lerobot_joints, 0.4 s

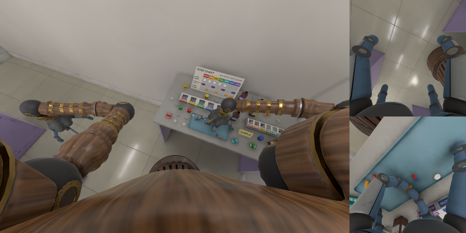R joints 74 79 -132 127 53 -66 87, 420 -328 6, 0 0 -100, 93 -37 0, 6, tips 0 -11 163, 137 0 164, 0 15 161, -138 0 164. L joints -7 48 87 105 -49 -102 42, 437 651 71, 0 0 -100, 69 -73 0, 195, tips 0 110 179, 110 0 179, 0 -110 179, -110 0 179. Torso joints 417. Camera 98 -6 841, 44 -3 -90, -8 -100 0
{"right_j1.pos": 73.6, "right_j2.pos": 78.8, "right_j3.pos": -131.6, "right_j4.pos": 126.6, "right_j5.pos": 53.2, "right_j6.pos": -65.8, "right_j7.pos": 87.2, "right_grip.pos": 3, "right_thumb_x.pos": 0.0, "right_thumb_y.pos": -10.6, "right_thumb_z.pos": 162.5, "right_index_x.pos": 137.5, "right_index_y.pos": -0.1, "right_index_z.pos": 164.0, "right_middle_x.pos": -0.4, "right_middle_y.pos": 14.8, "right_middle_z.pos": 161.5, "right_ring_x.pos": -138.0, "right_ring_y.pos": 0.1, "right_ring_z.pos": 163.9, "left_j1.pos": -7.2, "left_j2.pos": 47.6, "left_j3.pos": 86.9, "left_j4.pos": 104.7, "left_j5.pos": -48.7, "left_j6.pos": -101.9, "left_j7.pos": 41.7, "left_grip.pos": 100, "left_thumb_x.pos": 0.0, "left_thumb_y.pos": 109.7, "left_thumb_z.pos": 178.9, "left_index_x.pos": 109.8, "left_index_y.pos": 0.0, "left_index_z.pos": 178.8, "left_middle_x.pos": 0.0, "left_middle_y.pos": -109.8, "left_middle_z.pos": 178.8, "left_ring_x.pos": -109.8, "left_ring_y.pos": 0.0, "left_ring_z.pos": 178.8, "t1.pos": 417.2}

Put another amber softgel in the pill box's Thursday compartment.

{"right_j1.pos": 74.2, "right_j2.pos": 81.1, "right_j3.pos": -129.0, "right_j4.pos": 129.6, "right_j5.pos": 56.2, "right_j6.pos": -67.5, "right_j7.pos": 87.2, "right_grip.pos": 1, "right_thumb_x.pos": 0.0, "right_thumb_y.pos": -8.6, "right_thumb_z.pos": 161.5, "right_index_x.pos": 131.9, "right_index_y.pos": -0.2, "right_index_z.pos": 168.0, "right_middle_x.pos": -0.4, "right_middle_y.pos": 12.9, "right_middle_z.pos": 160.7, "right_ring_x.pos": -132.0, "right_ring_y.pos": 0.1, "right_ring_z.pos": 167.9, "left_j1.pos": -7.2, "left_j2.pos": 47.6, "left_j3.pos": 87.0, "left_j4.pos": 104.8, "left_j5.pos": -48.7, "left_j6.pos": -101.9, "left_j7.pos": 41.6, "left_grip.pos": 100, "left_thumb_x.pos": 0.0, "left_thumb_y.pos": 109.7, "left_thumb_z.pos": 178.9, "left_index_x.pos": 109.8, "left_index_y.pos": 0.0, "left_index_z.pos": 178.8, "left_middle_x.pos": 0.0, "left_middle_y.pos": -109.8, "left_middle_z.pos": 178.8, "left_ring_x.pos": -109.8, "left_ring_y.pos": 0.0, "left_ring_z.pos": 178.8, "t1.pos": 417.2}
